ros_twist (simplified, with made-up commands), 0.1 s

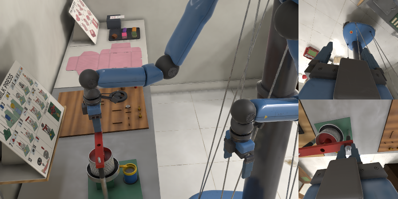R 589 -208 237, 0 0 -100, -23 -97 0, 21. L 220 215 245, 0 0 -100, 0 -100 0, 94. Base. Camera 789 906 1115, -30 -77 -57, -92 39 -5

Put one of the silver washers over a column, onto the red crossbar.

right_twist: {linear: {x: 0.005, y: 0.008, z: -0.014}, angular: {x: 0.00, y: 0.00, z: 0.00}}
right_gripper: {position: 0.000}
left_twist: {linear: {x: 0.000, y: 0.000, z: 0.000}, angular: {x: 0.00, y: 0.00, z: 0.00}}
left_gripper: {position: 0.094}
cmd_vel: {linear: {x: 0.000, y: 0.000}, angular: {z: 0.00}}
